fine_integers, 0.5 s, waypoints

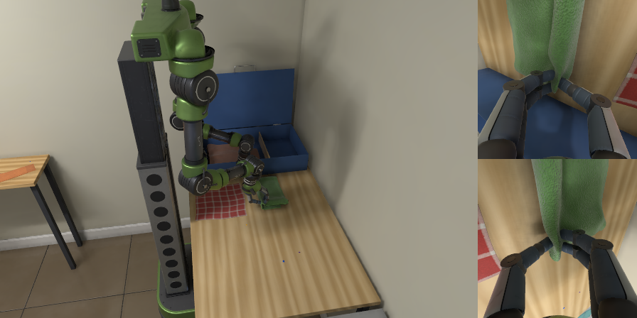R 363 -51 821, 49 0 -87, 87 0 49, 8, tips 0 -14 144, 12 11 144, -12 11 144. L 364 132 821, 48 0 -87, -87 0 -48, 2, tips 0 8 142, 12 -11 146, -12 -12 146. Base. Camera 64 -1236 1963, 12 80 -59, 99 -16 -1
36274,-5096,82146,19351,19395,5008,775,0,-1358,14366,1152,1137,14449,-1151,1118,14420,36435,13192,82067,-19401,19366,-5037,233,0,812,14210,1152,-1093,14551,-1151,-1169,14571,0,0,0

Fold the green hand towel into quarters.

35868,-5106,81777,19466,19509,4842,0,0,-486,13993,1151,621,14246,-1152,680,14243,35997,13190,81726,-19482,19450,-4833,0,0,412,14010,1152,-490,14249,-1151,-578,14271,12,-18,-1
